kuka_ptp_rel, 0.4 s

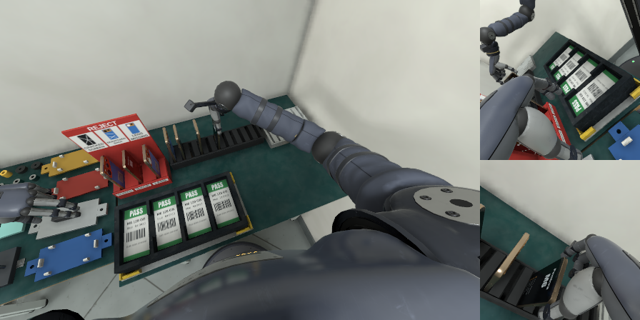R joints 48 22 -53 94 25 -80 49, 605 -72 164, -1 6 -100, 100 5 0, 58, tips 15 -3 125, 15 96 126, 6 44 74, -10 40 66, -21 39 59. L joints 55 89 -70 97 136 -77 -102, 366 400 211, 1 -18 -98, 12 98 -17, 90, tips 15 6 124, 24 -100 125, 6 -99 125, -10 -40 66, -22 -39 60. Torso joints 778. Base. Camera 116 -20 674, 50 -15 -85, -29 -96 0

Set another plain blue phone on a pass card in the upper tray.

R: PTP_REL {A1 -0.39, A2 -0.07, A3 -0.18, A4 -0.46, A5 -0.35, A6 0.69, A7 0.02}
R: GRIP(36.3)
R: SET_thumb({thumb_x 0.2, thumb_y 6.4, thumb_z 0.1})
R: SET_index({index_x 0.1, index_y -6.2, index_z 0.1})
